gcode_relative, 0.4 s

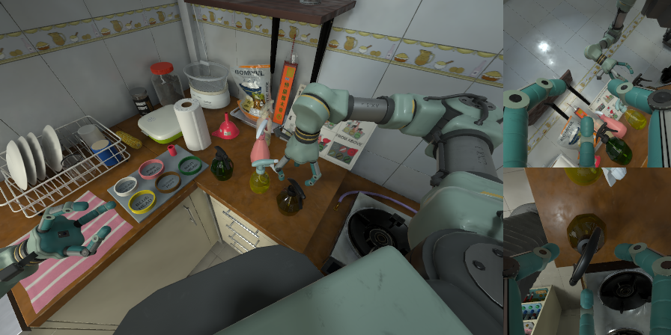R 395 -301 210, 0 0 -100, -12 -99 0, 74, tips 0 -45 146, 38 23 146, -39 22 146. L 399 199 298, -4 -93 37, -91 -12 -41, 56, tips 0 36 146, 31 -18 147, -32 -18 146. Base. Head -22 49. Camera 98 -30 673, 61 -25 -75, -38 -92 0

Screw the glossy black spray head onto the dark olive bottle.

T1 G91 G1 X-4.3 Y-1.8 Z-45.6 A0.0 B0.0 C4.0 S73.6
